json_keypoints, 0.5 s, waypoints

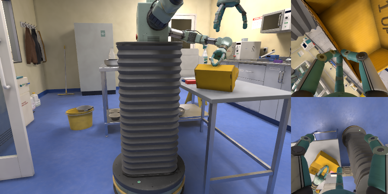R 334 -329 1179, 0 0 -100, -87 50 0, 138, tips 0 -77 146, 66 39 147, -67 39 147. L 453 -12 980, -55 -56 -62, 43 44 -79, 0, tips 0 12 146, 5 -3 146, -6 -3 146. Base. Camera -108 -1169 1071, 7 97 -25, 100 -8 -1
{"right": {"points": [334.2, -329.4, 1298.5, 403.2, -368.7, 1178.7, 265.8, -290.2, 1178.3], "thumb": [0.0, -77.5, 146.5], "index": [66.4, 38.6, 146.8], "middle": [-66.6, 38.6, 146.9]}, "left": {"points": [518.3, 55.7, 1053.7, 457.0, -7.5, 971.6, 448.3, -16.5, 987.5], "thumb": [0.0, 11.8, 145.8], "index": [4.6, -3.3, 146.1], "middle": [-6.1, -3.2, 145.6]}, "base": [0.0, 0.0, 0.000]}

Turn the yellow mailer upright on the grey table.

{"right": {"points": [334.4, -329.8, 1298.3, 403.5, -369.1, 1178.5, 266.0, -290.5, 1178.1], "thumb": [0.0, -77.3, 146.5], "index": [66.7, 38.7, 147.0], "middle": [-67.0, 38.7, 146.8]}, "left": {"points": [500.7, 20.2, 1057.1, 439.8, -27.8, 964.9, 428.7, -36.6, 979.0], "thumb": [0.0, 0.1, 139.7], "index": [-10.8, 6.2, 135.4], "middle": [9.0, 5.0, 135.7]}}
